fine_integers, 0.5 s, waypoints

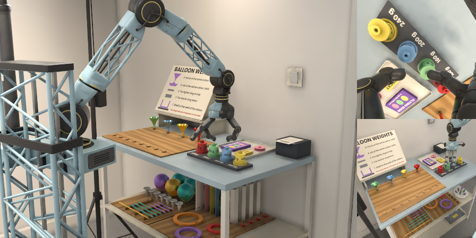R 612 -341 95, 0 0 -100, -44 90 1, 43, tips 0 -35 158, 30 125 157, 0 32 160, -30 124 157. Camera -1037 -1295 584, 79 57 -20, 58 -81 -1
61181,-34120,9534,7114,-30592,-83,4338,0,-3451,15754,3034,12467,15681,0,3217,16018,-3034,12423,15722

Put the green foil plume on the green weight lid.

68519,-16719,12681,5850,-30813,-85,4444,0,-3502,15801,3034,12467,15715,0,3272,15998,-3034,12434,15710
